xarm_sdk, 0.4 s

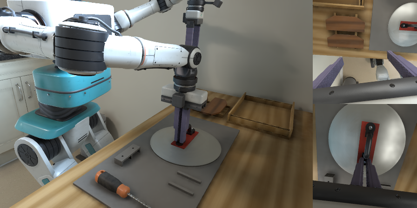R 481 -59 58, 0 0 -100, 98 -20 0, 8. L 431 256 276, 0 0 -100, 0 -100 0, 128. Base. Camera 600 -634 416, -31 87 -39, 94 35 3
right.set_servo_cartesian([481.0, -59.5, 58.1, 179.8, 0.1, 78.2])
right.set_gripper_position(53)
left.set_servo_cartesian([430.8, 256.4, 275.5, 180.0, 0.0, 0.0])
left.set_gripper_position(850)
base.move(0.0, 0.0, 0.0)

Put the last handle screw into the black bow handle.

right.set_servo_cartesian([481.1, -59.5, 58.1, 179.8, -0.1, 78.3])
right.set_gripper_position(133)
left.set_servo_cartesian([431.0, 256.6, 275.2, 180.0, 0.0, 0.0])
base.move(-0.1, 0.0, 0.0)
